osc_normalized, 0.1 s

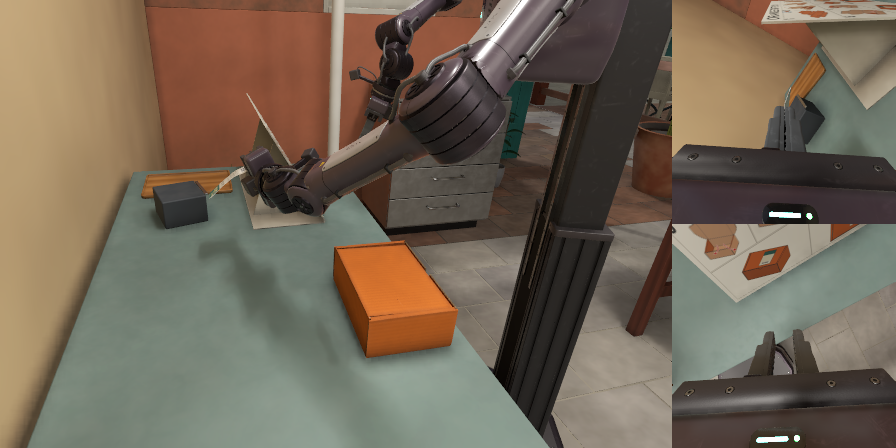R 371 -240 983, 35 0 -94, 0 -100 0, 20. L 580 67 987, 59 -80 -15, -39 -12 -91, 0. Base. Camera 277 934 1314, 12 -89 -45, -99 -15 4

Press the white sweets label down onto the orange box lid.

[0.000, 0.000, 0.000, 0.000, 0.000, 0.000, 0.63, 0.000, 0.000, 0.000, 0.000, 0.000, 0.000, 1.00, -0.143, 0.116, 0.034]
